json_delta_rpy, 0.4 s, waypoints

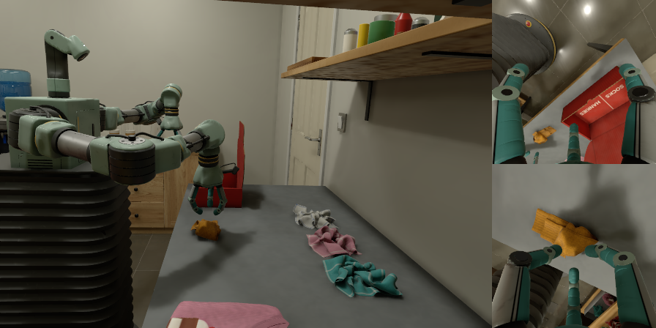R 511 -143 96, 2 18 -98, -11 -98 -18, 41, tips 0 -30 146, 24 14 146, -24 14 146. L 338 331 199, 0 0 -100, 26 97 0, 142, tips 0 82 147, 71 -41 147, -71 -41 147. Base. Camera 526 -1142 443, 9 98 -20, 100 -9 4

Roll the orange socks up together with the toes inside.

{"right": {"position": {"x": -2.0, "y": -22.9, "z": -17.5}, "rotation": {"roll": 15.9, "pitch": -1.9, "yaw": -7.0}, "grip": 0.32, "thumb": {"thumb_x": 0.0, "thumb_y": -1.0, "thumb_z": 0.7}, "index": {"index_x": 2.8, "index_y": 1.5, "index_z": 1.1}, "middle": {"middle_x": -2.8, "middle_y": 1.5, "middle_z": 1.1}}, "left": {"position": {"x": 0.0, "y": -0.4, "z": 0.1}, "rotation": {"roll": 0.1, "pitch": 0.0, "yaw": 0.0}}, "base": {"forward": 0.1, "left": 0.0, "turn_left": 0.0}}
